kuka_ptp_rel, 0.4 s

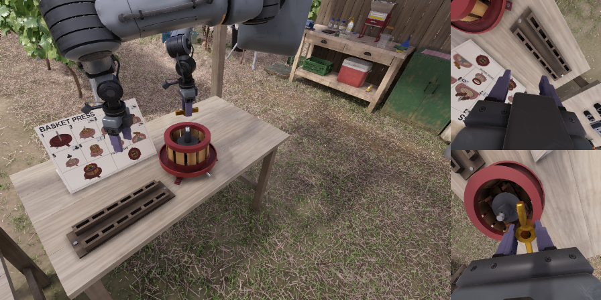R joints 78 14 -121 107 -61 -21 -38, 313 -55 1051, 0 0 -100, 63 -77 0, 38. L joints 80 45 -114 99 -60 -12 -32, 435 266 1073, 0 0 -100, -11 99 0, 62. Torso joints 718. Base. Camera -29 834 1610, 12 -76 -63, -97 -23 8

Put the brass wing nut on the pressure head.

R: PTP_REL {A1 -0.78, A2 -10.21, A3 -2.51, A4 -5.08, A5 1.73, A6 1.38, A7 -13.42}
R: GRIP(0.2)
L: PTP_REL {A1 -0.05, A2 -0.10, A3 0.02, A4 -0.02, A5 0.04, A6 -0.01, A7 0.07}
